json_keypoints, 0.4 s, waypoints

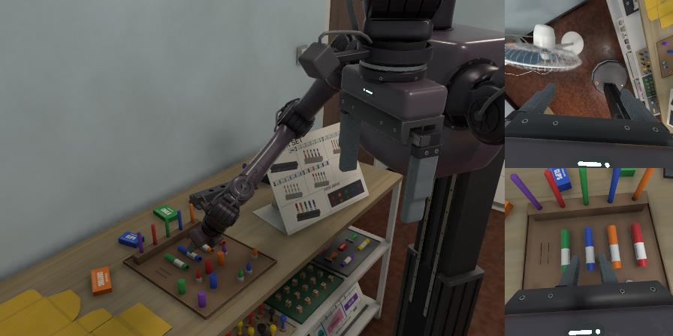R 473 -363 862, 30 -52 -80, -87 -50 0, 31. L 397 345 1416, 0 0 -100, 0 -100 0, 110. Base. Camera 670 701 1647, -30 -84 -44, -94 34 -1
{"right": {"points": [436.8, -300.1, 958.2, 494.5, -350.2, 862.3, 450.6, -375.3, 862.3]}, "left": {"points": [397.4, 345.3, 1535.8, 397.1, 280.2, 1415.8, 397.1, 410.2, 1415.7]}, "base": [0.0, 0.0, 0.000]}

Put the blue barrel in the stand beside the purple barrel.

{"right": {"points": [435.7, -301.9, 922.9, 493.3, -352.0, 826.9, 449.4, -377.1, 827.0]}, "left": {"points": [396.8, 345.2, 1535.9, 396.7, 280.1, 1416.0, 396.7, 410.1, 1415.8]}, "base": [0.0, 0.1, 0.000]}
